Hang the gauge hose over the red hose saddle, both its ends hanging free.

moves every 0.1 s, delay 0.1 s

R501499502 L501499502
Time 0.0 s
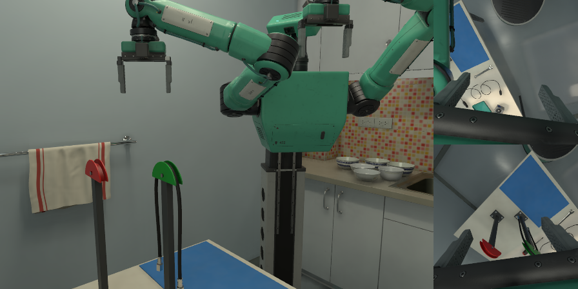C509 R453497465500600500600500506110e540474458 L574475467500600501600500508110e663434490

R501499502500493500500
R501499501500481500500e501498501
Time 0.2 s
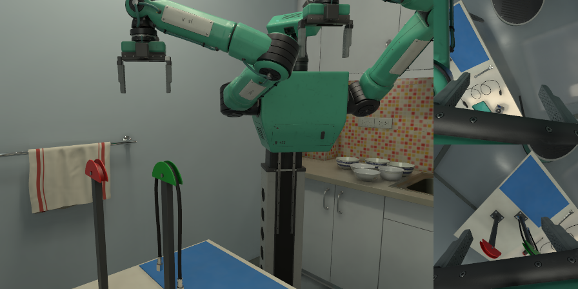C509 R453497465500600501600500508110e540474458 L574475467500600501600500508110e663434490

R501499501500469500500e501501500
R501499501500459500500e501501500
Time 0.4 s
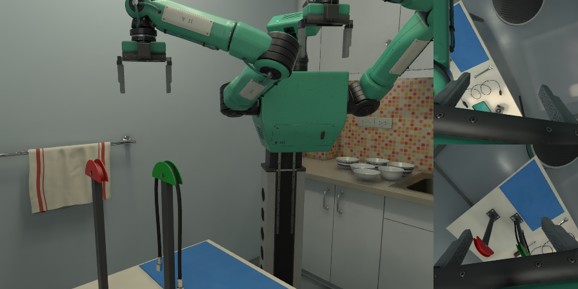C509 R453497465500600501597500526110e540474459 L574475467500600501600500508110e663434490

R501499501500453500500e501501500
R501498502500449500500e500500500
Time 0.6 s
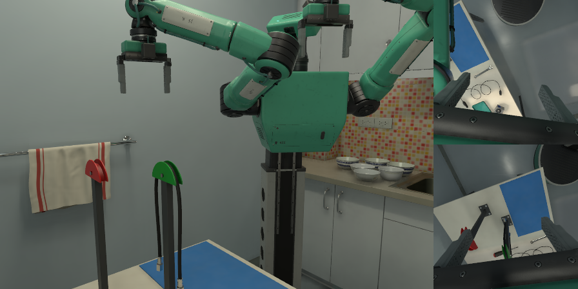C509 R453497465500600501583499556110e540474459 L574475467500600501600500508110e663434490

R501498502500447500500e500502499
R501499502499447500500e500503499
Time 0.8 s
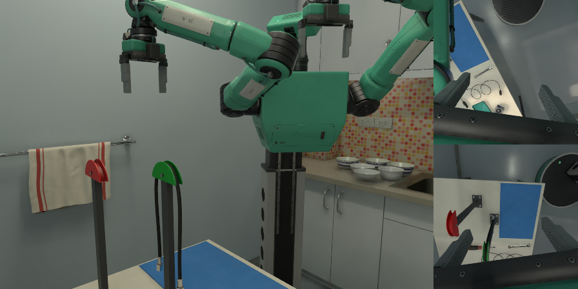C509 R453497465500600501554499584110e540473459 L574475467500600501600500508110e663434490

R501500501499447500500e500503499
R501499501500447500500e501501500
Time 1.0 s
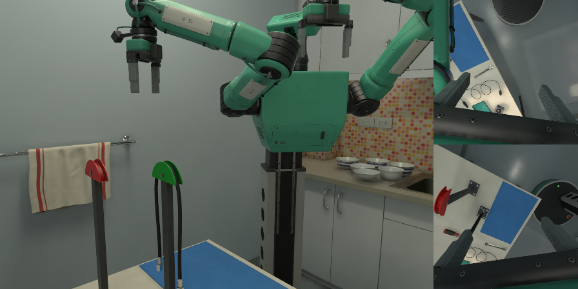C509 R453497465500600500516500599110e540474459 L574475467500600501600500508110e663434490

R501499502500448500500e500501500
R501499502500450500500e500503499
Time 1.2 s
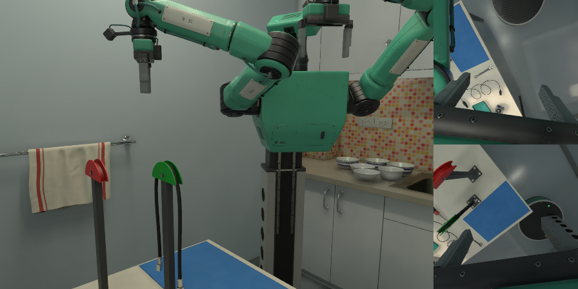C509 R453497465500600501476500597110e540474459 L574475467500600501600500508110e663434490

R500498501500456500500e501500500
R500499501500462500500e501501500
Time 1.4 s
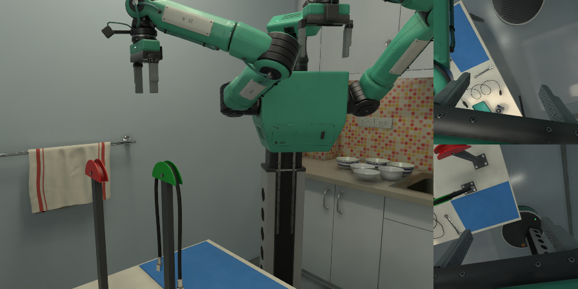C509 R453497465500600501442500582110e540474458 L574474467500600501600500508110e663434490

R501502499496472501500
R501506495491483501500e501504499 L501499501
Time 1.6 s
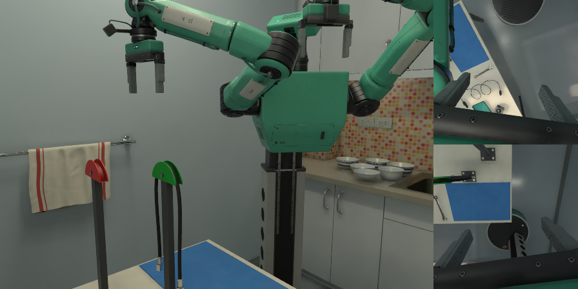C509 R453498465500600500423500563110e540473459 L574475467500600501600500508110e663434490

R500508492487488500500e499504498
R499510490486489500500e497502499
